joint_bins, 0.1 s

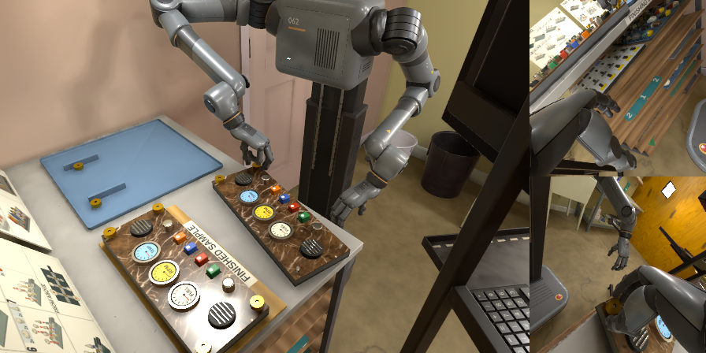R joints 78 63 -101 131 92 -30 -32, 367 -26 932, 1 0 -100, -25 97 0, 34, tips 17 21 124, 26 71 125, 6 72 125, -13 40 66. L joints -52 17 -9 131 32 -46 -37, 252 251 782, 0 0 -100, -87 50 0, 80, tips 17 2 123, 28 -94 124, 6 -95 125, -17 -96 121. Torso joints 740. Base. Camera 1061 502 1533, -65 -46 -60, -59 81 1

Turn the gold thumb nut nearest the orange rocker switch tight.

128 126 135 124 147 118 105 90 128 128 128 128 128 128 128 128 128 128 128 128 128 128 128 128 128 128 128 213 128 128 128 128 128 128 128 128 128 128 128 128 128 128 128 128
